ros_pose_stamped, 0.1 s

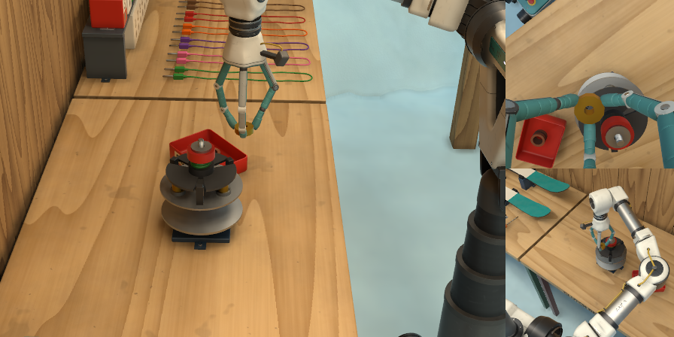R 559 -8 244, -1 0 -100, 93 36 -1, 31, tips 0 -22 199, 18 11 200, -20 11 199. Camera 689 1416 1082, -9 -83 -55, -100 9 2
pose: {position: {x: 0.5590, y: -0.0079, z: 0.2441}, orientation: {x: -0.566, y: -0.824, z: 0.002, w: 0.003}}
gripper: {position: 0.0308}
thumb: {thumb_x: 0.0000, thumb_y: -0.0215, thumb_z: 0.1990}
index: {index_x: 0.0177, index_y: 0.0109, index_z: 0.1996}
middle: {middle_x: -0.0200, middle_y: 0.0115, middle_z: 0.1993}

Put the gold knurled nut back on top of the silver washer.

pose: {position: {x: 0.6201, y: -0.0134, z: 0.2515}, orientation: {x: -0.532, y: -0.847, z: 0.000, w: 0.000}}
gripper: {position: 0.0161}
thumb: {thumb_x: 0.0000, thumb_y: -0.0084, thumb_z: 0.1952}
index: {index_x: 0.0002, index_y: -0.0012, index_z: 0.1935}
middle: {middle_x: -0.0033, middle_y: 0.0015, middle_z: 0.1934}
